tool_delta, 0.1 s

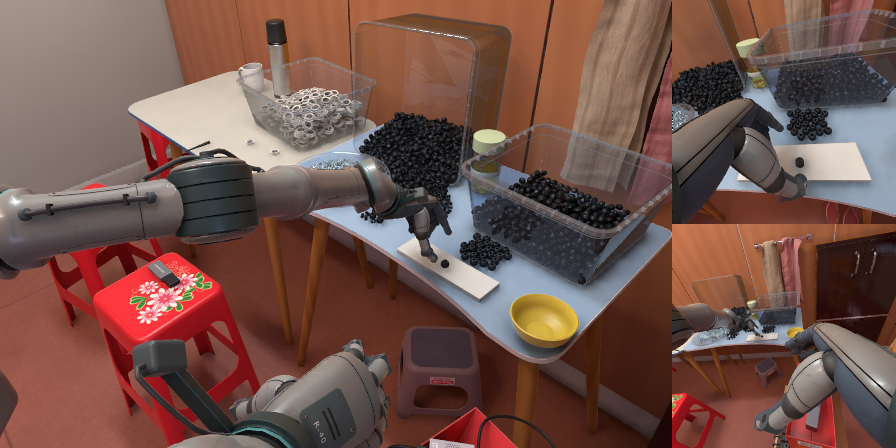R -51 378 293, -32 69 65, 89 -3 46, 93, tips 15 -10 122, 21 103 119, 4 105 123, -13 105 119, -28 101 98. L 159 623 786, 41 89 -22, -47 0 -88, 42, tips 15 -7 122, 16 -92 122, 6 -36 87, -9 -31 78, -19 -32 70. Camera 686, -4 58 81, 100 6 0

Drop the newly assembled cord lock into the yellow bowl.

R500500500 L498501502500500500489t500492500i500508501m500501501r500500500l500500500
